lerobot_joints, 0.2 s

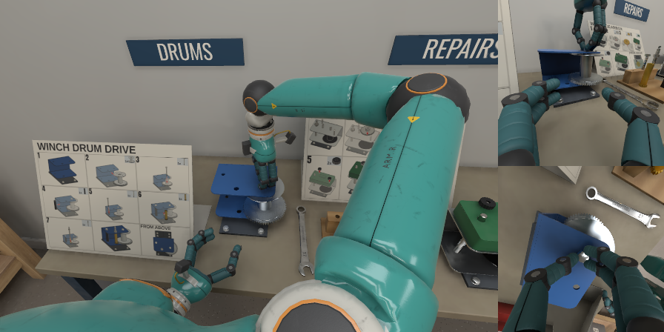R joints 105 67 -94 96 -78 75 34, 507 -241 142, 0 0 -100, -97 -24 0, 6, tips 0 -12 145, 12 12 146, -12 11 146. L joints 13 11 -55 112 -56 -26 148, 375 -123 75, 79 -61 0, -61 -79 -1, 62, tips 0 40 146, 12 -39 147, -12 -39 147. Torso joints 463. Base. Camera -11 -182 648, 75 -4 -66, -10 -99 -6
{"right_j1.pos": 105.2, "right_j2.pos": 67.2, "right_j3.pos": -94.1, "right_j4.pos": 96.0, "right_j5.pos": -77.7, "right_j6.pos": 75.0, "right_j7.pos": 34.2, "right_grip.pos": 5, "right_thumb_x.pos": 0.0, "right_thumb_y.pos": -11.7, "right_thumb_z.pos": 145.2, "right_index_x.pos": 11.5, "right_index_y.pos": 12.1, "right_index_z.pos": 146.0, "right_middle_x.pos": -11.5, "right_middle_y.pos": 11.3, "right_middle_z.pos": 146.3, "left_j1.pos": 12.7, "left_j2.pos": 10.7, "left_j3.pos": -54.8, "left_j4.pos": 112.3, "left_j5.pos": -55.8, "left_j6.pos": -26.2, "left_j7.pos": 147.9, "left_grip.pos": 49, "left_thumb_x.pos": 0.0, "left_thumb_y.pos": 40.2, "left_thumb_z.pos": 145.7, "left_index_x.pos": 11.5, "left_index_y.pos": -38.9, "left_index_z.pos": 146.6, "left_middle_x.pos": -11.5, "left_middle_y.pos": -39.1, "left_middle_z.pos": 146.9, "t1.pos": 463.4, "forward.pos": 0.0, "left.pos": 0.0, "turn_left.pos": 0.0}

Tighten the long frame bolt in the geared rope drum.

{"right_j1.pos": 105.8, "right_j2.pos": 67.1, "right_j3.pos": -95.2, "right_j4.pos": 95.9, "right_j5.pos": -76.8, "right_j6.pos": 74.9, "right_j7.pos": 61.4, "right_grip.pos": 0, "right_thumb_x.pos": 0.0, "right_thumb_y.pos": -1.0, "right_thumb_z.pos": 140.7, "right_index_x.pos": 11.5, "right_index_y.pos": 6.2, "right_index_z.pos": 143.5, "right_middle_x.pos": -11.5, "right_middle_y.pos": 3.6, "right_middle_z.pos": 143.6, "left_j1.pos": 12.7, "left_j2.pos": 10.7, "left_j3.pos": -54.8, "left_j4.pos": 112.4, "left_j5.pos": -55.8, "left_j6.pos": -26.2, "left_j7.pos": 147.8, "left_grip.pos": 50, "left_thumb_x.pos": 0.0, "left_thumb_y.pos": 40.6, "left_thumb_z.pos": 145.7, "left_index_x.pos": 11.5, "left_index_y.pos": -39.2, "left_index_z.pos": 146.7, "left_middle_x.pos": -11.5, "left_middle_y.pos": -39.0, "left_middle_z.pos": 147.0, "t1.pos": 463.2, "forward.pos": -0.1, "left.pos": 0.1, "turn_left.pos": 0.0}
